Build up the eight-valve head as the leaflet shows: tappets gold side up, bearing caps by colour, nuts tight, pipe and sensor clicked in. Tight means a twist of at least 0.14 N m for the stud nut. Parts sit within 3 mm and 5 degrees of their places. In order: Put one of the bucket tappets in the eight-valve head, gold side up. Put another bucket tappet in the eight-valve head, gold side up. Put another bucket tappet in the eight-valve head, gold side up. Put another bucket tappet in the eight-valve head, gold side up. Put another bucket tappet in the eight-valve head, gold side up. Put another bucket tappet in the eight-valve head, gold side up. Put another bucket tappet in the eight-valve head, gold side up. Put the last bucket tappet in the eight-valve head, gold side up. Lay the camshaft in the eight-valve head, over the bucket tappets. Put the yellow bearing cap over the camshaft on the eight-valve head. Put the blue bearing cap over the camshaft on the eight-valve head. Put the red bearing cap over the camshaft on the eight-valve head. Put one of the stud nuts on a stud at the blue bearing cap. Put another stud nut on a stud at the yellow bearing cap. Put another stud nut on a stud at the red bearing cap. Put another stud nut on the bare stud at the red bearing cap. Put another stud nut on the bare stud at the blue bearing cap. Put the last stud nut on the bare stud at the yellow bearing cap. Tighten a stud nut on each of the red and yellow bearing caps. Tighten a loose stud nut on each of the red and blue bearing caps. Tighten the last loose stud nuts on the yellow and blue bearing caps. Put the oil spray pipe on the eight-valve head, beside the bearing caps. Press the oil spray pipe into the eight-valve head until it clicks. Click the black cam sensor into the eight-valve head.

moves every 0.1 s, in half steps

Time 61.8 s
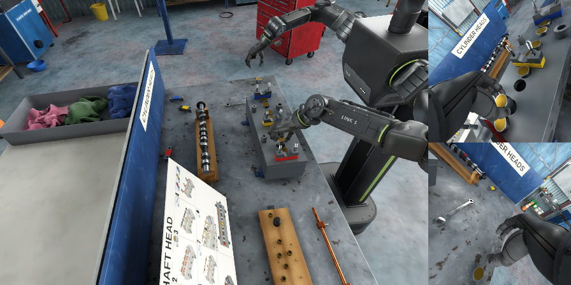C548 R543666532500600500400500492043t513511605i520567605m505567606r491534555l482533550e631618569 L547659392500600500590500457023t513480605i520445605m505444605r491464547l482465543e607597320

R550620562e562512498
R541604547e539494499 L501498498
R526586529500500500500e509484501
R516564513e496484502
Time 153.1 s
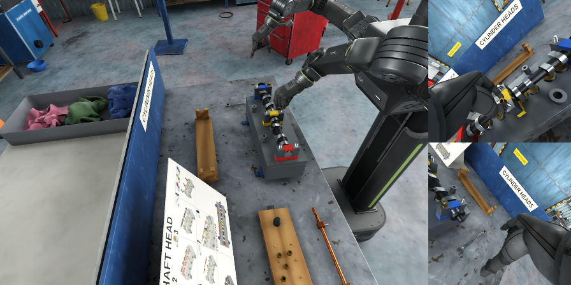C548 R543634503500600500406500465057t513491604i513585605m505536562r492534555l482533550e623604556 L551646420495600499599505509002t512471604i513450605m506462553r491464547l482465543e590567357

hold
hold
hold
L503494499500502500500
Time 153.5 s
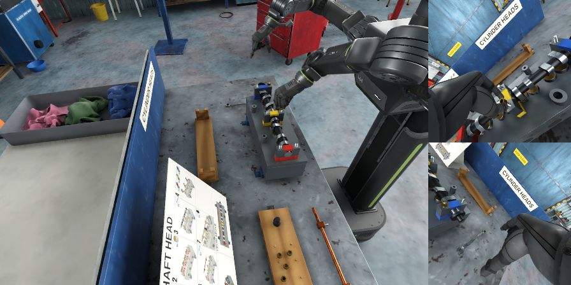C548 R543634503500600500406500465057t513491604i513585605m505536562r492534555l482533550e623604556 L551646420495600499599505509002t512471604i513450605m506462553r491464547l482465543e590567356

L504488501
hold
L503492499
L503496499
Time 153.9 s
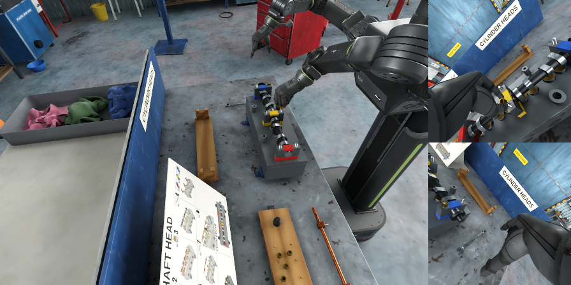C548 R543634503500600500406500465057t513491604i513585605m505536562r492534555l482533550e623604556 L552644421495600499600505508002t512471604i513450605m506462553r491464547l482465543e591567356

hold
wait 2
L501504498
L501508498
L501512498
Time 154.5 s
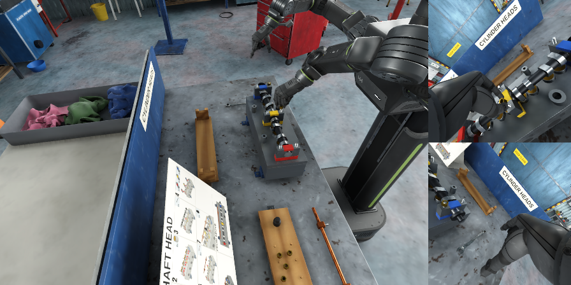C548 R543634503500600500406500465057t513491604i513585605m505536562r492534555l482533550e623604556 L551645421495600499600505508002t512471604i513450605m506462553r491464547l482465543e590567356

L501514498
L504514498
L504514498t503488496
L501496498
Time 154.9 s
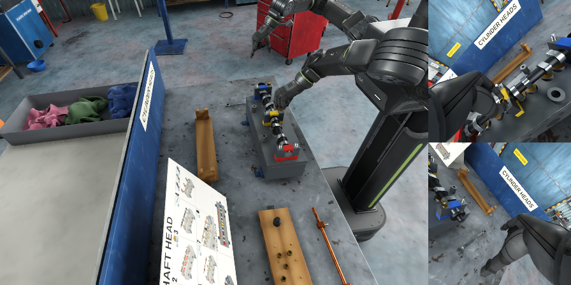C548 R543634503500600500406500465057t513491604i513585605m505536562r492534555l482533550e623604556 L552647421495600499600505508002t513471604i513450605m506462553r491464547l482465543e589568357

L501490498
hold
hold
hold
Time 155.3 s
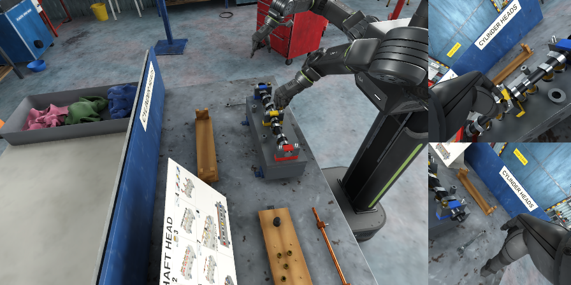C548 R543634503500600500406500465057t513491604i513585605m505536562r492534555l482533550e623604556 L551646421495600499600505508002t514471604i513450605m506462553r491464547l482465543e590568357

hold
L501492498
L502488497
L504488498502500501500
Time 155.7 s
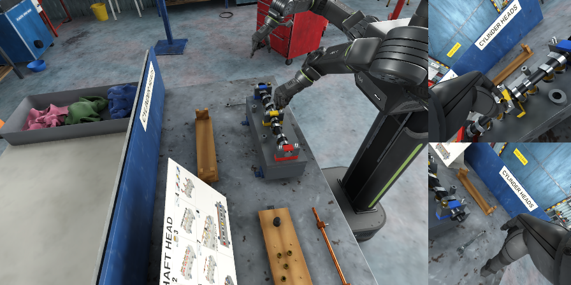C548 R543634503500600500406500465057t513491604i513585605m505536562r492534555l482533550e623604556 L551645421495600499600505508002t514471604i513450605m506462553r491464547l482465543e590567356

L504492498
hold
hold
Lt500488496
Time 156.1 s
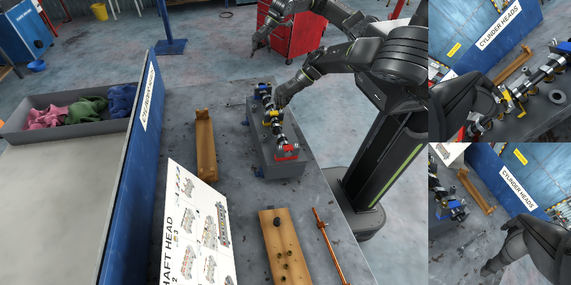C548 R543634503500600500406500465057t513491604i513585605m505536562r492534555l482533550e623604556 L552644421494600500600506508002t514471604i513450605m506462553r491464547l482465543e590567356

hold
L501500498
L502504497
L502510497
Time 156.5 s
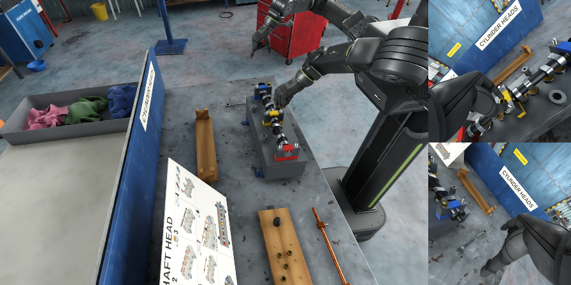C548 R543634503500600500406500465057t513491604i513585605m505536562r492534555l482533550e623604556 L551645421494600500600506508002t513471604i513450605m506462553r491464547l482465543e590567356

L504512498
L504512498
L503512499
L503514499
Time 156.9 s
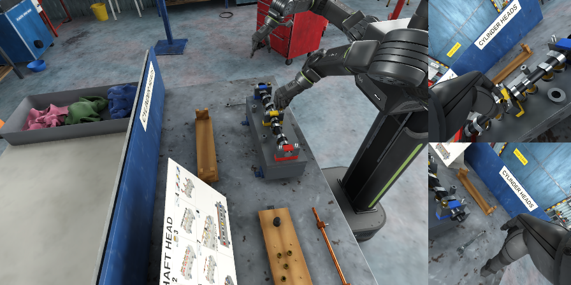C548 R543634503500600500406500465057t513491604i513585605m505536562r492534555l482533550e623604556 L552647421494600500600506508002t513471604i513450605m506462553r491464547l482465543e589568356

L501514498
L502510497
L502506497
hold
L501498498
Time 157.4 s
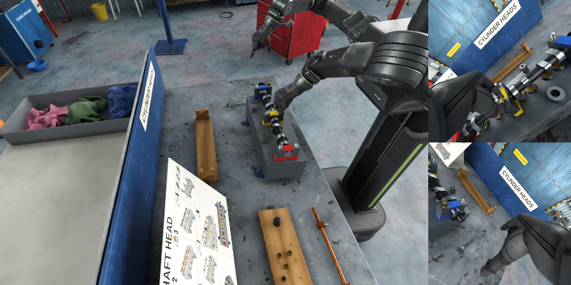C548 R543634503500600500406500465057t513491604i513585605m505536562r492534555l482533550e623604556 L552648421494600500600506508002t513471604i513451605m506462553r491464547l482465543e588569356

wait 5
Lt501490497i501508498
Lt500497499i500503499
L502496497t500501500i500499500
L502494497t500501500i500499500
L502478494t500502500i500498500
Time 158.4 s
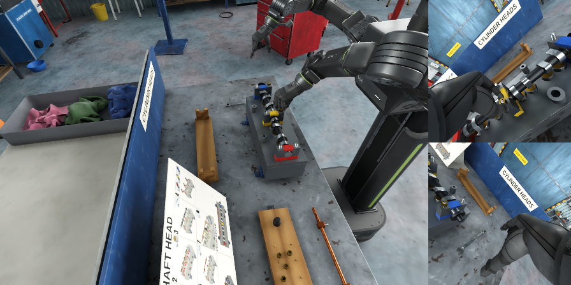C548 R543634503500600500406500465057t513491604i513585605m505536562r492534555l482533550e623604556 L552648421494600500600506508005t513473604i513449605m506462553r491464547l482465543e589569356

L501464484t500502500i500498500
L497460455t500503500i500497500
L493468421500502500500t500503500i500497500m500500502r500501502l500501501
L488476381i499497500m500501505r500502505l500502504e556506391
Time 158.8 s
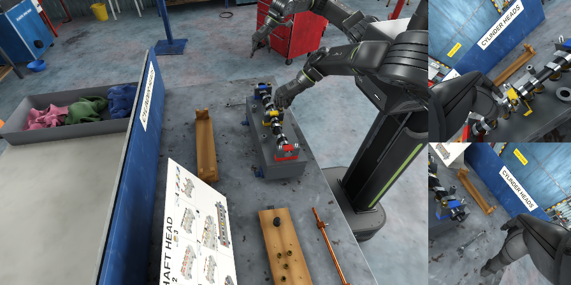C548 R543634503500600500406500465057t513491604i513585605m505536562r492534555l482533550e623604556 L551643417494600500600506508008t513476604i513447605m506462553r491464547l482465543e593568349

L482482354500504500500m500502506r500501504l500501503e572518370
L481490338t500501500i500498500m500501506r500502503l501501505e582540360
L481500334500504500500r500500504e585574355
L481514334498504499500m499499503e586604360
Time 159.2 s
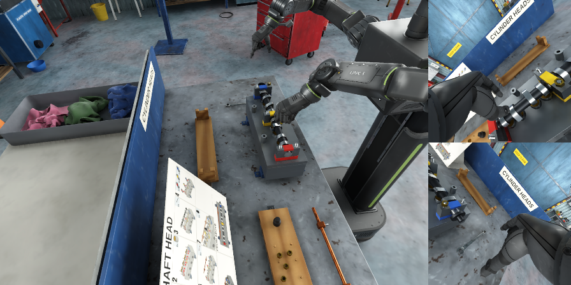C548 R543634503500600500406500465057t513491604i513585605m505536562r492534555l482533550e623604556 L548640394494600501600505506011t512477604i513444605m506464560r491467552l482467547e605573327

L481526334497504501500m499500502r500499503e589616377
L481540334l500500501e592614398
L483550335497502501500m500500501r500500501e589608420
L484556337497504501500e587596438
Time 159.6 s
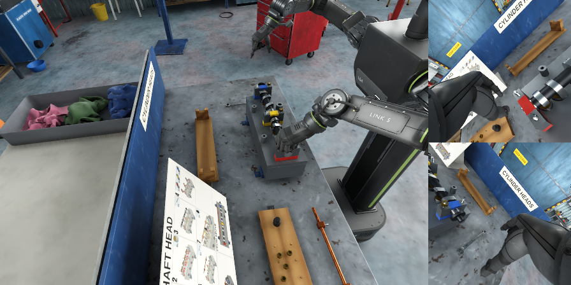C548 R543634503500600500406500465057t513491604i513585605m505536562r492534555l482533550e623605556 L544646365495600501600505503011t512478604i513443605m505464562r491466555l482467550e620591309

L482558339
L482558339
L482558339499502502500
L482558339500504500500
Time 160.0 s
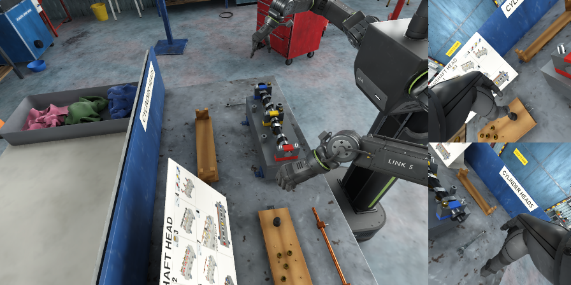C548 R543634503500600500406500465057t513491604i513585605m505536562r492534555l482533550e623604556 L541655339495600500600505501011t512478604i513443605m505464562r491466555l482467550e632603302

L482558339
L481558341497504501500
L481558345
L484560362499504502500
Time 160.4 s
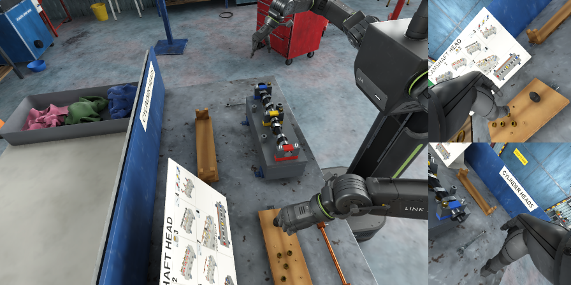C548 R543634503500600500406500465057t513491604i513585605m505536562r492534555l482533550e623604556 L538665313496600501600504499011t512478604i513443605m505464562r491466555l482467550e635608301

L486564385
L491570420
L493572452497500501500
L496570478
